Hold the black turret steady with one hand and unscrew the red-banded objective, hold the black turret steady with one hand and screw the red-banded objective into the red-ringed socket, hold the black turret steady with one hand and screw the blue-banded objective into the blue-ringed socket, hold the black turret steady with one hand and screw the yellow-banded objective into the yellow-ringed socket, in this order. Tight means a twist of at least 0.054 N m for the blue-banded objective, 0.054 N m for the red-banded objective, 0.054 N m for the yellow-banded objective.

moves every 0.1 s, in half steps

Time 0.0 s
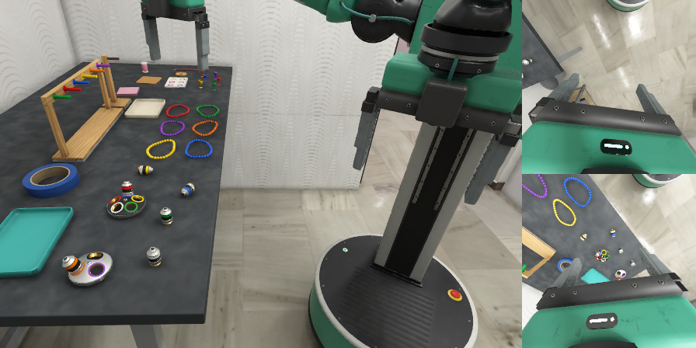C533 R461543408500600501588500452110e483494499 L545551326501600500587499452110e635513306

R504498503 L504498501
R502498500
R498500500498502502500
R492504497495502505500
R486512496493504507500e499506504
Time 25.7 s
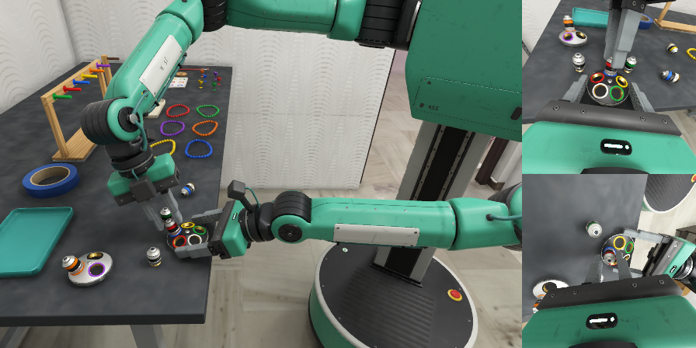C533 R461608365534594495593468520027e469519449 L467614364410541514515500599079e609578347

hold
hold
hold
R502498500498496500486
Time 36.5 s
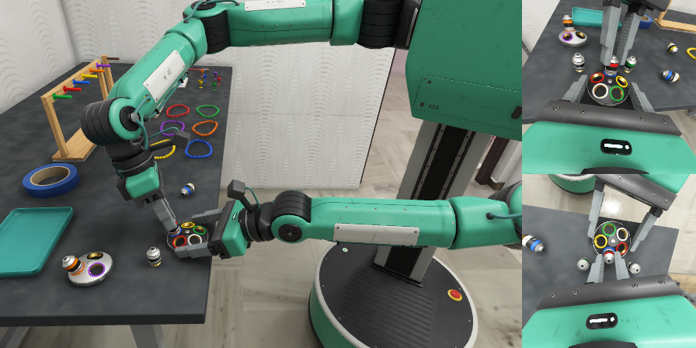C533 R461607365534594495533483407021e469533454 L467614364410541514515500599079e609577347

R502500500473422507500
R502500500483454504500
hold
hold
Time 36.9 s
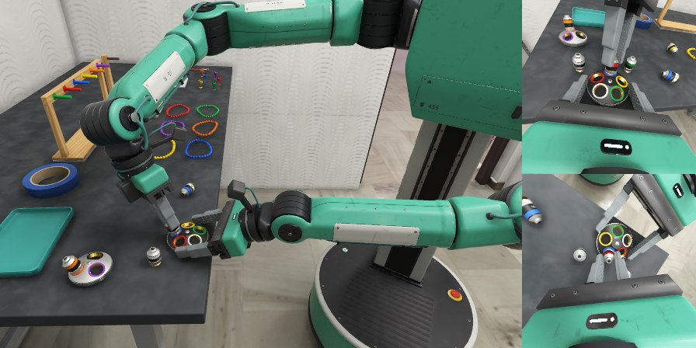C533 R461607365534594495565472429021e469534454 L467614364410541514515500599079e609577347

hold
R502498500500500500500
hold
hold
hold
R502498500500500500500
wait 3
R504498503502506500510
R502500502506516501506
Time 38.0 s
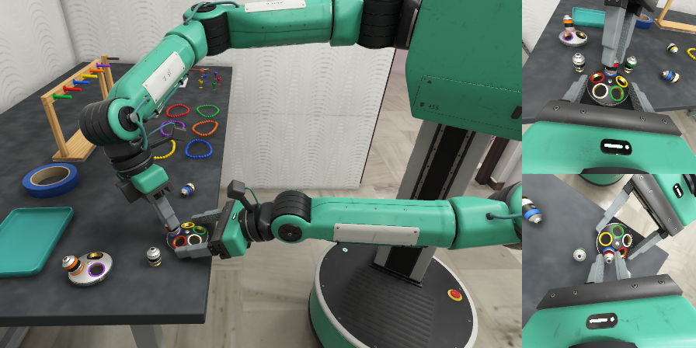C533 R461607365535594495564473428029e469534454 L467614364410541514515500599079e609577347

R502500500518550498500
R502498500531586496500
R504496501537604495500
R504496503537606495500
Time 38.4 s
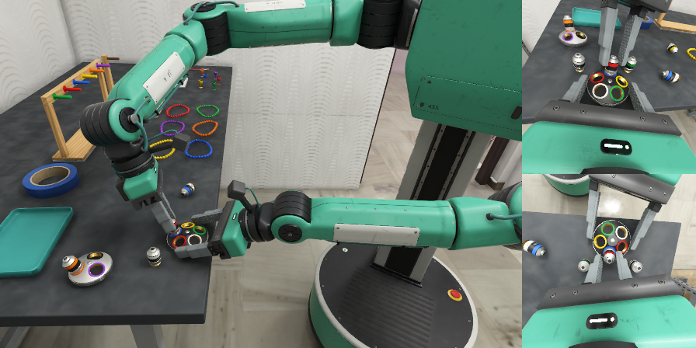C533 R461608365534594495527485405027e469533454 L467614364410541514515500599079e609577347

R504498501537606495500e499490492
R502498500537608495500
R502496500537608495500
R502498502537608493500
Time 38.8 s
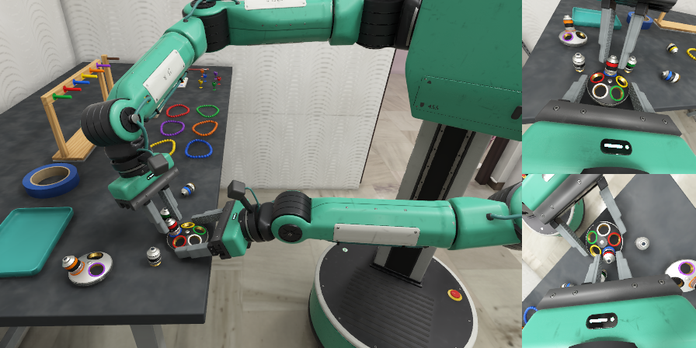C533 R461608365534594495452513413027e469532454 L467614364410541514515500599079e609578347

R502496500537608493500
R502496500539608493500e500492488
R504496501539606495500
R504498501539606495500
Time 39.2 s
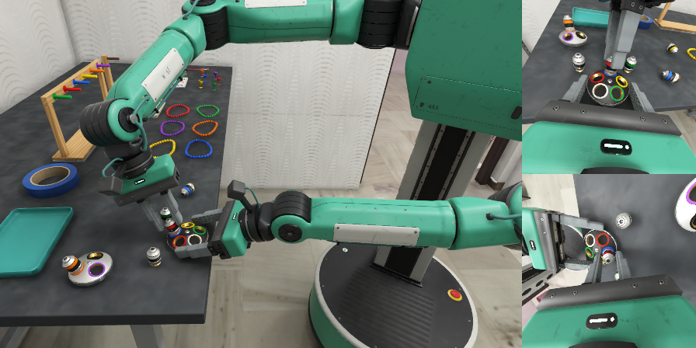C533 R461608365534594495406534489027e469530453 L467614364410541514515500599079e609578347

R504498501537608495500
R502496500537608495500e499488490
R502496502537606495500
R502496500537606495500
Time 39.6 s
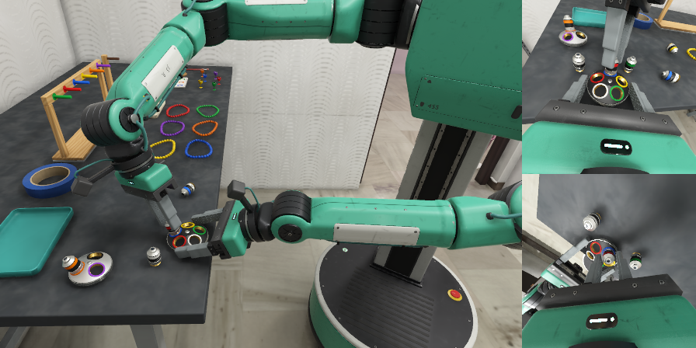C533 R461608365534594495430529565027e469528453 L467614364410541514515500599079e609577347

R504498503539608493500
R504498501539608493500
R502498500537608495500
R502496500537606495500e499488490
